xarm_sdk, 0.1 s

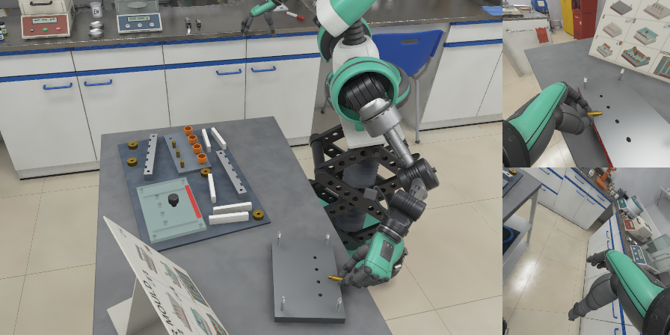R 389 -309 206, 0 0 -100, 100 0 0, 96, tips 15 -12 123, 21 106 124, 4 106 125, -13 107 122, -28 104 102. L 179 726 34, 62 -3 -78, -5 -100 -1, 0, tips 15 -37 124, 18 -58 125, 7 -44 65, -9 -41 58, -20 -38 57. Base. Camera 397 1369 844, 0 -79 -61, -100 -2 3
right.set_servo_cartesian([389.5, -308.9, 206.4, -180.0, 0.0, 90.0])
right.set_gripper_position(850)
right.move_thumb(15.0, -12.0, 123.1)
right.move_index(21.1, 105.6, 124.2)
right.move_middle(4.0, 106.3, 125.3)
right.move_ring(-12.5, 106.7, 121.6)
right.move_little(-28.1, 104.4, 102.2)
left.set_servo_cartesian([178.9, 725.8, 33.6, -179.4, -38.4, -3.3])
left.set_gripper_position(0)
left.move_thumb(15.0, -37.4, 123.8)
left.move_index(17.6, -58.0, 125.3)
left.move_middle(6.6, -44.1, 65.5)
left.move_ring(-9.4, -40.8, 57.7)
left.move_little(-19.9, -37.5, 56.6)
base.move(0.0, 0.0, 0.0)

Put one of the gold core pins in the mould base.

right.set_servo_cartesian([390.1, -308.7, 206.4, -180.0, 0.0, 90.0])
left.set_servo_cartesian([179.9, 725.9, 32.2, -179.7, -38.5, -3.2])
left.move_thumb(17.1, -56.2, 116.4)
left.move_index(18.9, -43.5, 119.8)
left.move_middle(6.5, -44.1, 65.3)
left.move_ring(-9.5, -40.9, 57.1)
left.move_little(-19.4, -38.0, 56.3)
